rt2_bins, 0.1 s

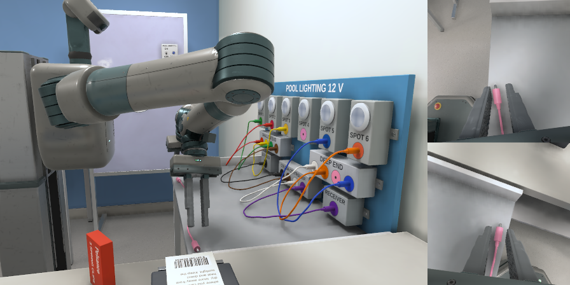R 362 -315 65, -5 -50 -86, -98 -13 13, 25. L 369 213 59, -7 50 -87, 99 14 1, 26. Base. Camera 259 -982 388, 21 96 -18, 98 -21 0

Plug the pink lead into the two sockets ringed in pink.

0 128 128 128 128 128 128 204 127 128 128 128 128 128 204 128 128 128
